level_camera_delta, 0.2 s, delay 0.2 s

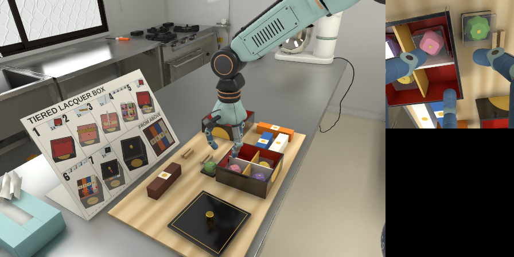R 86 446 665, 1 100 0, -31 0 95, 61, tips 0 -38 146, 33 19 147, -33 19 146. Base. Camera 553, -2 50 87, 100 4 0

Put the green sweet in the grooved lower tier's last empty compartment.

R449520507500545501499t500500500i500500500m501500500 B500500500
